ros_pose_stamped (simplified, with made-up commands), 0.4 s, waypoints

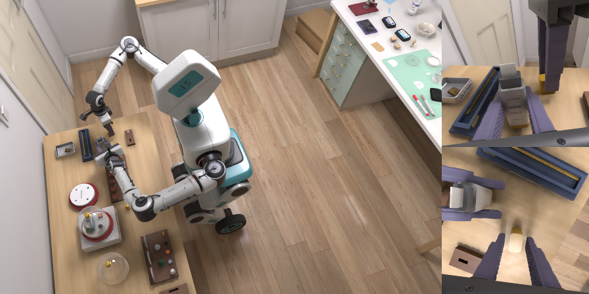R 447 -265 40, 0 0 -100, 26 -97 0, 38. L 501 -205 42, 25 -87 -42, -96 -28 0, 33. Base. Camera 251 839 1537, -18 -48 -86, -94 33 1
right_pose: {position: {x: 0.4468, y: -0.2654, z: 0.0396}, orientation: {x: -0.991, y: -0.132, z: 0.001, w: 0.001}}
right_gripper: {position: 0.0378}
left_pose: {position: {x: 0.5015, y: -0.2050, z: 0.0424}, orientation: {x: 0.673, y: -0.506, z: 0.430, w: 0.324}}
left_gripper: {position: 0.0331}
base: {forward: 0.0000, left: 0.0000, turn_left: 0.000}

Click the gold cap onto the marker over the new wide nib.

right_pose: {position: {x: 0.4470, y: -0.2657, z: 0.0260}, orientation: {x: -0.990, y: -0.139, z: -0.001, w: 0.002}}
left_pose: {position: {x: 0.5014, y: -0.2049, z: 0.0417}, orientation: {x: 0.672, y: -0.505, z: 0.433, w: 0.324}}
left_gripper: {position: 0.0232}
base: {forward: -0.0001, left: 0.0000, turn_left: 0.000}
